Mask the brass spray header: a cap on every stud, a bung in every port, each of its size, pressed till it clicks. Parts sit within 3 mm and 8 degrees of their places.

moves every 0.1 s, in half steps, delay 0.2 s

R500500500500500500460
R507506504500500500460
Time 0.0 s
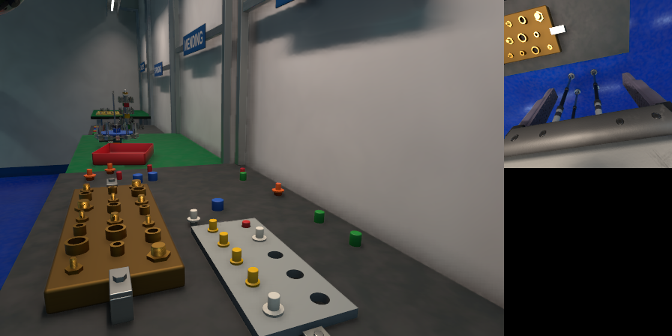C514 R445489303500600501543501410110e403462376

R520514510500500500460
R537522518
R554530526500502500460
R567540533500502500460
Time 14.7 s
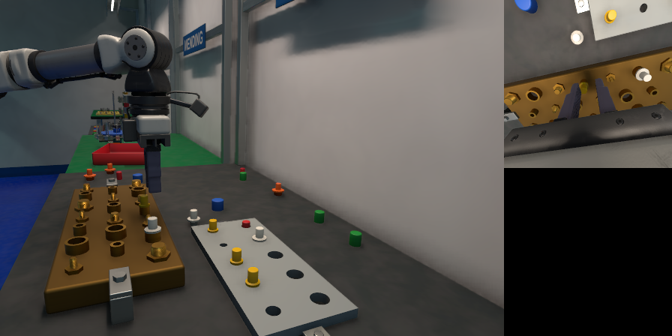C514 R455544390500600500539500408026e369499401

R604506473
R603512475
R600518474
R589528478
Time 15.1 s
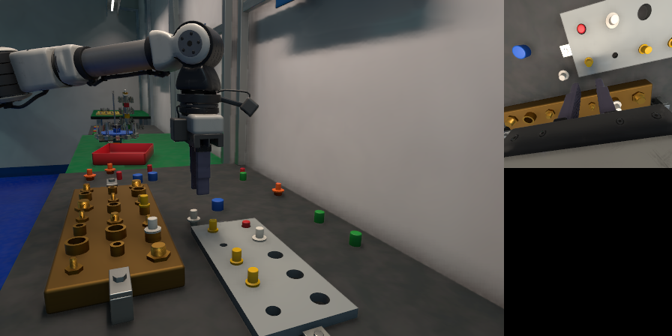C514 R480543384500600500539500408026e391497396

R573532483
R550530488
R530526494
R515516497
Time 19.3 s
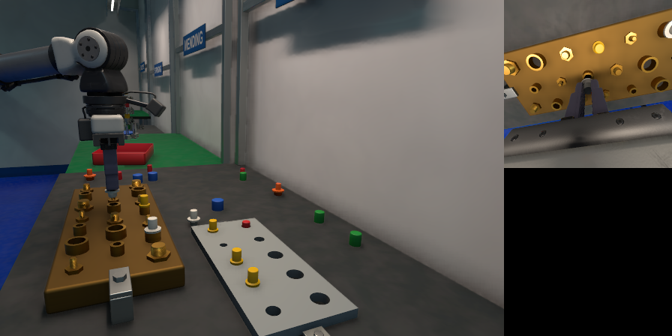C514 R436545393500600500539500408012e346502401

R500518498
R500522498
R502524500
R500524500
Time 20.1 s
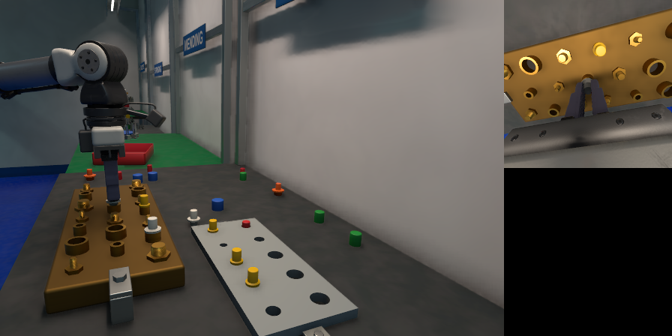C514 R436550393501600501539500408012e346504401

hold
hold
R500514500498500502514
R500504500
R500500500500500502500
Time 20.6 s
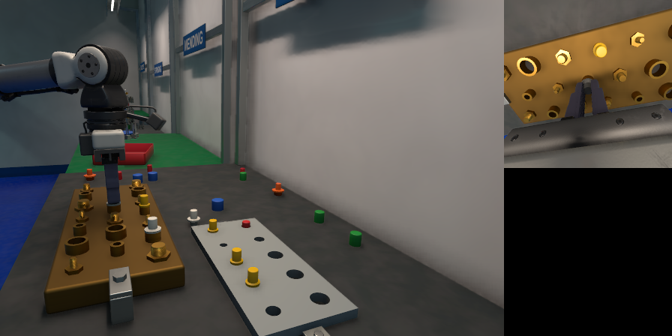C514 R436551393501600501539500408012e346505401

hold
hold
hold
hold
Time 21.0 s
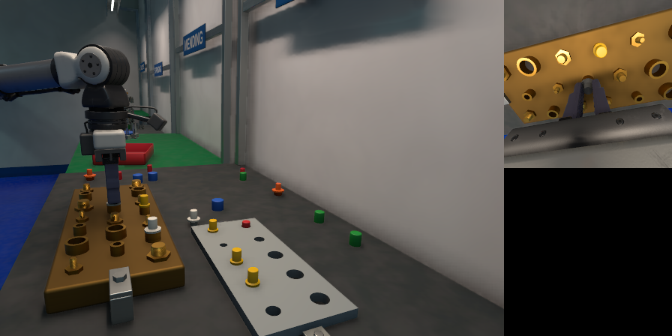C514 R436551393500600500539500408023e346505401

hold
R498480500
R504462501
R528458504
R554464507
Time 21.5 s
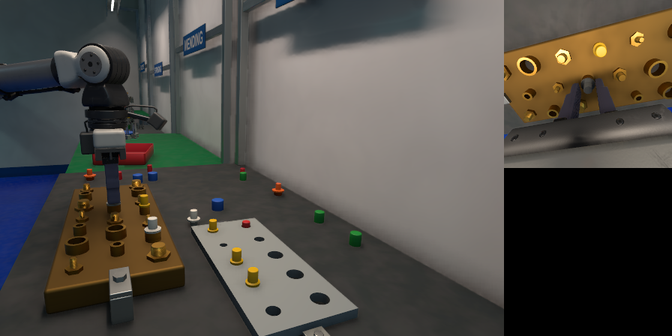C514 R436550393500600500539500408026e347504401

R577476512
R591492513
R595508514
R593522514
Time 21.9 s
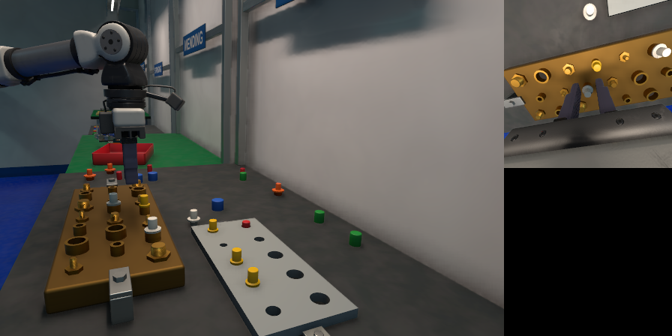C514 R444542394500600500539500408026e358499401

R580534511
R561542509
R540540506
R522532505
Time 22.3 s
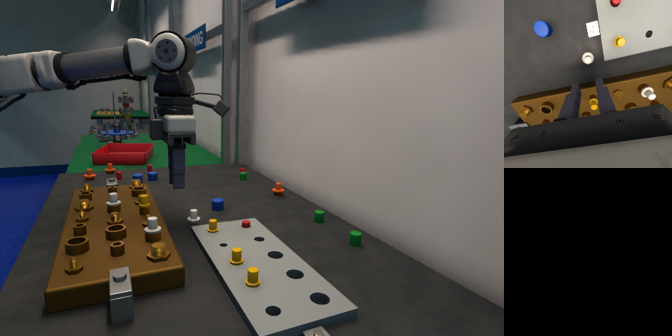C514 R466546397499600500539500408026e376500400

R508518502
hold
R500500500
hold
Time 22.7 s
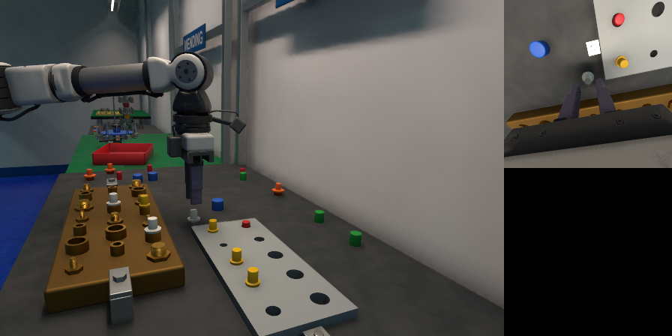C514 R472552398500600500539500408026e382503399

R500504500
R500522500
R500540500
R500538502
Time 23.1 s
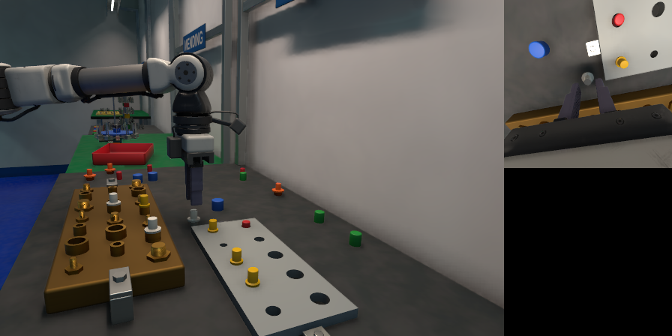C514 R472553398500600500539500408026e382503399

R500522500498500500474
R498508500
hold
R500502500
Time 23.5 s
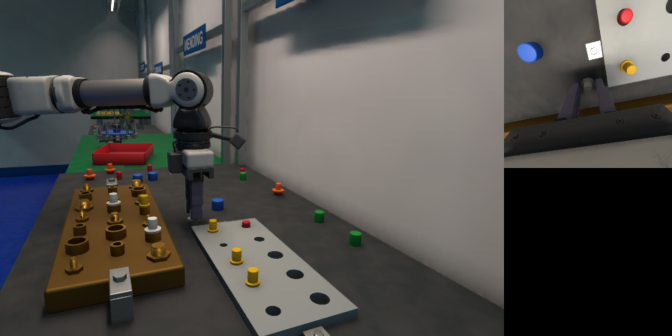C514 R472560398500600500539500408026e381506400

hold
hold
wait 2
R500482500
R498462500
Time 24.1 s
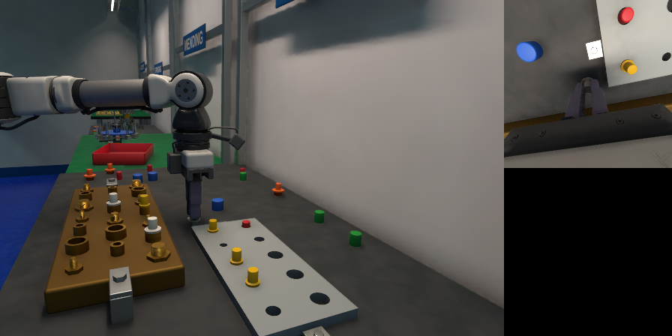C514 R471560398500600500539500408012e381507400

R483444503500498500500
R466438507500496500500
R443440510500496500500
R424448512500496500500
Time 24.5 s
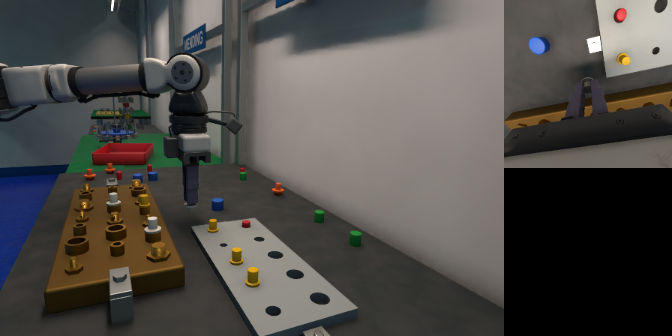C514 R469551399500600500540500408012e380503400

R411462514
R406476517500496502500
R404488517500496502500
R403496516500496502500
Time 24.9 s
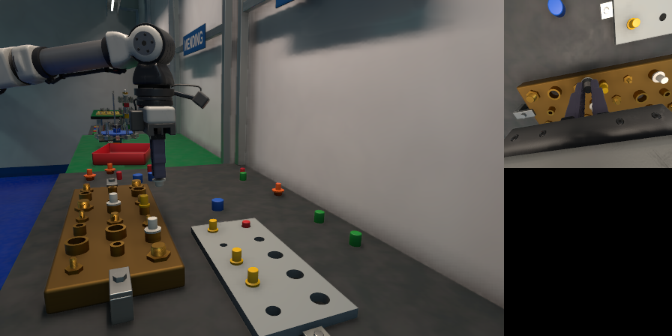C514 R452541401501600500543500410012e365498401

R401504516500496500500
R404510517500496500500e411520485
R415516515
R430518512500496502500
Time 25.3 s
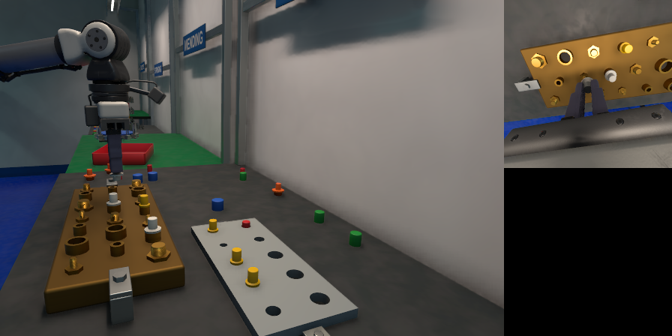C514 R431540405501600500546500411012e344498400

R447518509
R466514507
R483508505
hold
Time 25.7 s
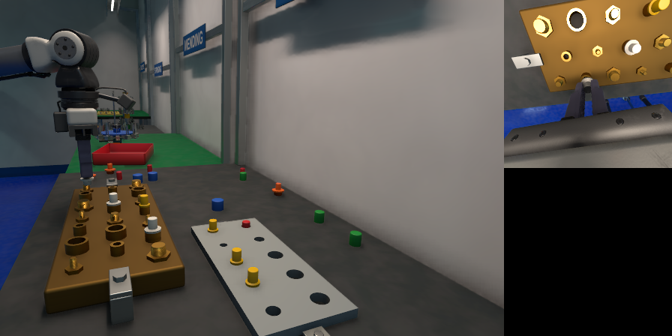C514 R417544407500600500547500412012e329502396

hold
hold
R502510498
R502518498
R502522498
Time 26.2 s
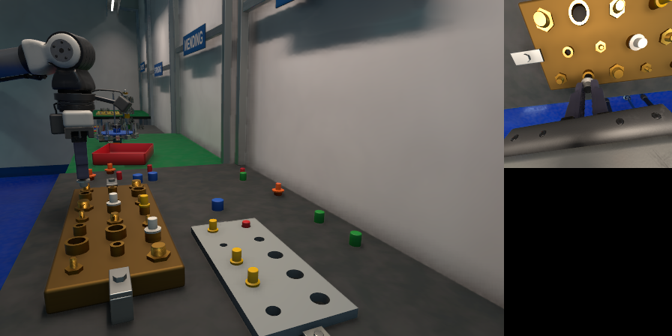C514 R415545408500600500547500412012e327503395

R500524500
R500524500
R500528500
R500532500
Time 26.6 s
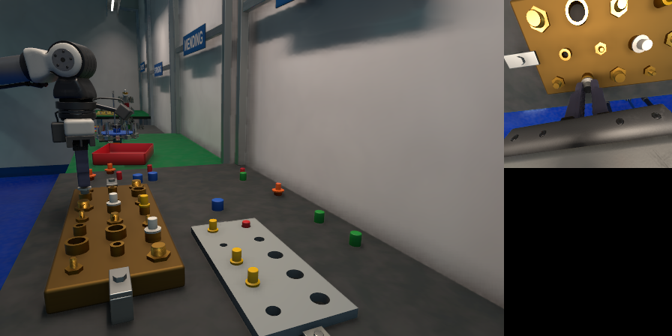C514 R416549407500600500547500412012e327505395

R500536500
R500536500
hold
hold
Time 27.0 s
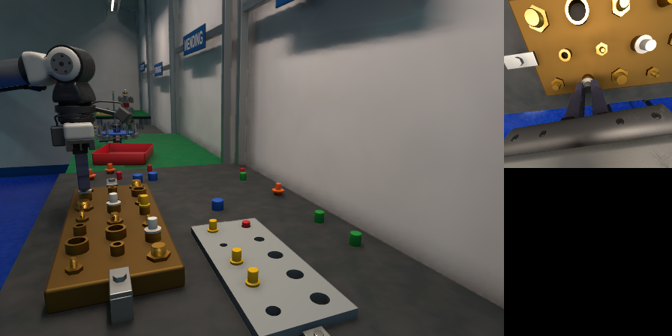C514 R416551408501600501547501412012e327506395

R500516500498500502514
R500504500
R500500500
hold
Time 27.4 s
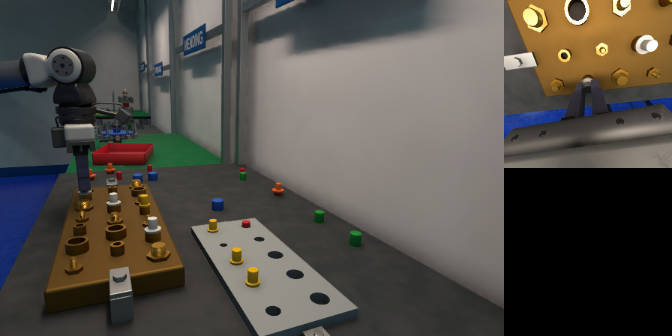C514 R416551408500600500548500412012e327506395

hold
hold
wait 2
R500480498
R501464504500498500512
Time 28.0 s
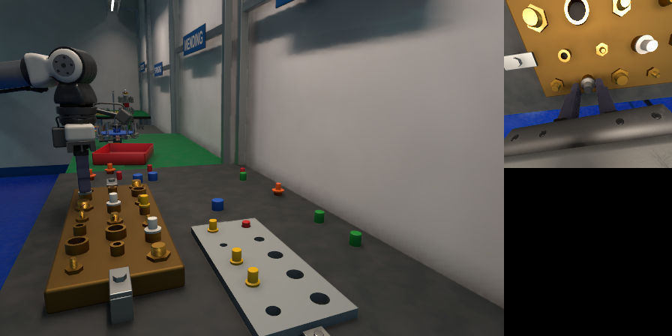C514 R416551408500600500547500412026e327506395

R502462531500486500500
R503470562500472500500
R507484583500466500500
R508494596500466500500
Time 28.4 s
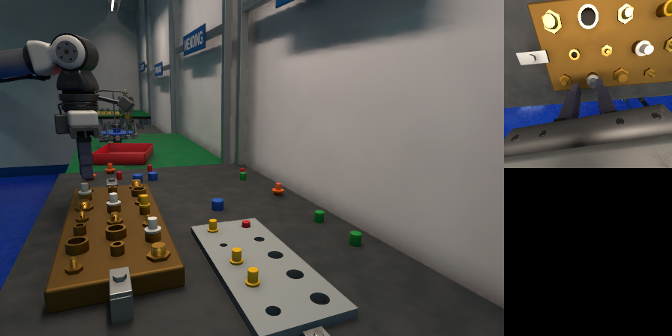C514 R416544412500600500554500416026e328503396

R509502602500466500500
R509508602502466500500
R509514602502466500500
R509520602500466500500
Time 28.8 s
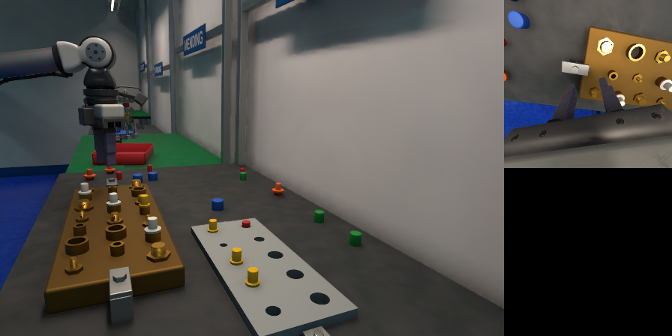C514 R418543433500600499574500433038e335501398

R508524600502466498500
R508528596502466498500
R507532585502466500500
R507534573502468500500
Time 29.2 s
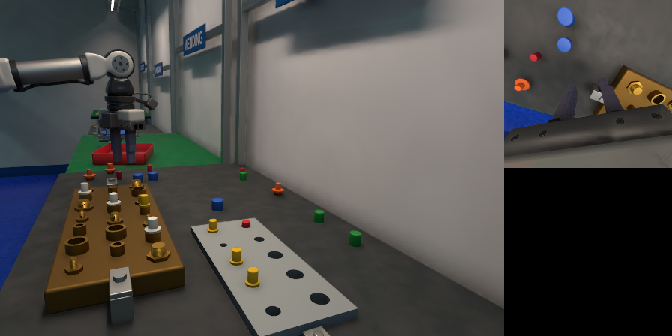C514 R419547455500600499589500454038e346501400

R505530552502480500500
R503522533
R501514516
hold
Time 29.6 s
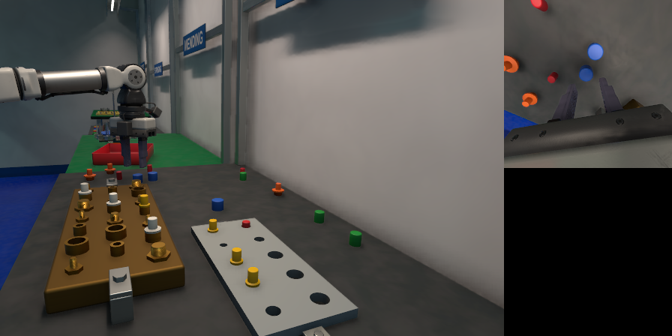C514 R421553468500600499596500471038e359503402

hold
hold
R502522500
R502542500
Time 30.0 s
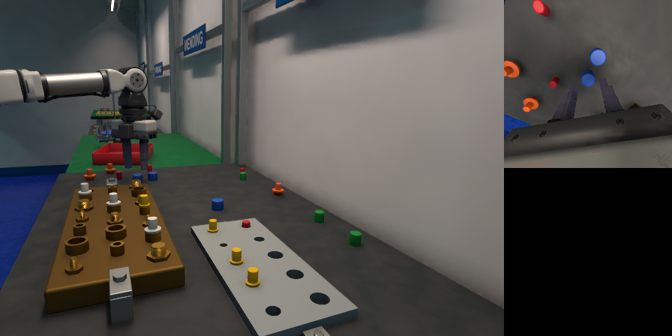C514 R421554470500600500596500471038e361504402

R502538500
R502520500500498500462
R500510500
hold
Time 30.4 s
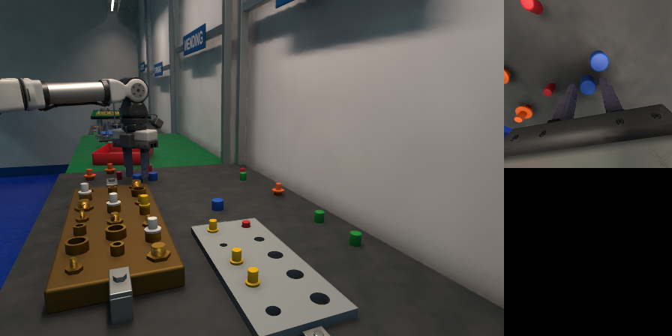C514 R421561470500600500596500471038e361507402

hold
hold
hold
hold
